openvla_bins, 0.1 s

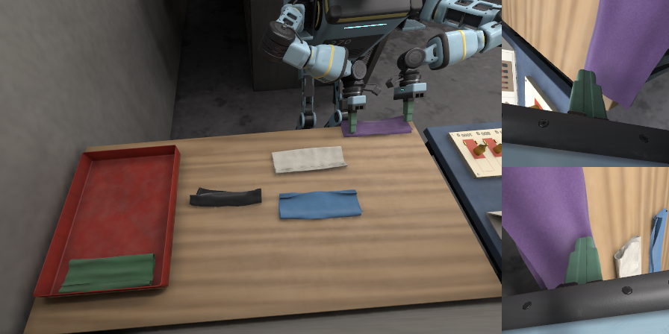R 390 -145 914, 9 97 23, 3 23 -97, 0. L 594 -184 901, 8 98 20, -3 -20 98, 0. Base. Camera 1597, -4 -51 -86

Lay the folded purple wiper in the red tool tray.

128 128 128 128 128 128 2 127 119 130 120 129 128 1 128 128 128
